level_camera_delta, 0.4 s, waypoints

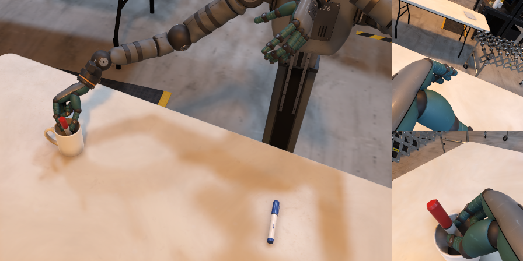R -337 1021 971, 5 72 -70, -100 0 -8, 3, tips 16 35 124, 16 60 126, 6 45 63, -10 43 56, -22 42 51. L 181 621 897, -83 56 -4, -8 -4 100, 96, tips 15 12 123, 21 -106 124, 4 -106 125, -13 -107 122, -28 -104 102. Camera 1120, 3 72 69, 100 -4 0

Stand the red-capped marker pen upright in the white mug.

R500500500500500500499t500499500i500501500m500500501r500499500l501499501 L500500500500500500500
